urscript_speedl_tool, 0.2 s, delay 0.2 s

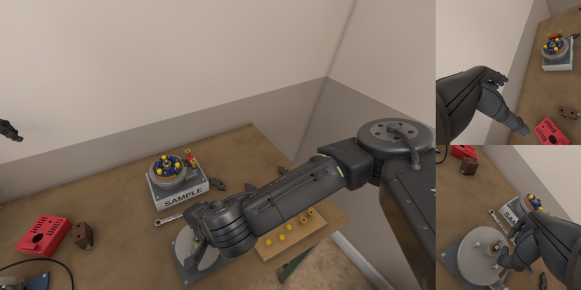R -50 491 214, 0 100 0, -63 0 78, 9, tips 15 24 91, 15 55 92, 5 36 63, -8 34 55, -18 33 49. L -435 277 273, 0 100 0, -29 0 -96, 81, tips 13 10 103, 18 -89 104, 3 -90 105, -11 -90 102, -24 -88 86. Base. Camera 609, 0 68 73, 100 0 0

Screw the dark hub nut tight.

speedl(in_tool([0.000, 0.000, 0.009, 0.00, 0.00, -0.20]), a=5) # right
rq_move(224) # right
set_thumb([0.000, 0.000, 0.000]) # right
set_index([0.000, 0.000, 0.000]) # right
set_middle([0.000, 0.000, 0.000]) # right
set_ring([0.000, 0.000, 0.000]) # right
set_little([0.000, 0.000, 0.000]) # right
speedl(in_tool([0.000, 0.000, 0.000, 0.00, 0.00, 0.00]), a=5) # left
rq_move(0) # left
set_thumb([0.000, 0.000, 0.000]) # left
set_index([0.000, 0.000, 0.000]) # left
set_middle([0.000, 0.000, 0.000]) # left
set_ring([0.000, 0.000, 0.000]) # left
set_little([0.000, 0.000, 0.000]) # left
set_base([0.000, 0.000, 0.00])
